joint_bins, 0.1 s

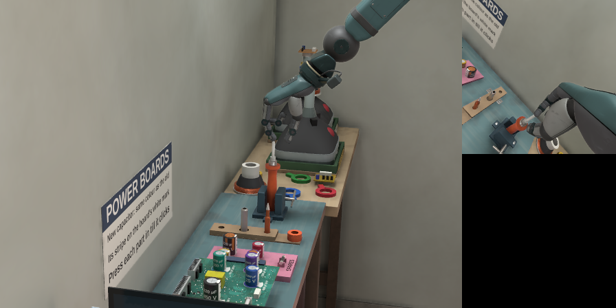R joints 17 16 122 3 0, 555 -135 184, 4 -1 -100, 96 -29 4, 8, tips 15 29 125, 16 60 123, 7 44 75. Torso joints 533. Camera 935 1420 657, -17 -94 -31, -99 17 2

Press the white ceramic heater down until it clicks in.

128 128 128 128 128 28 128 128 128 128 129 128 128 128 128 128
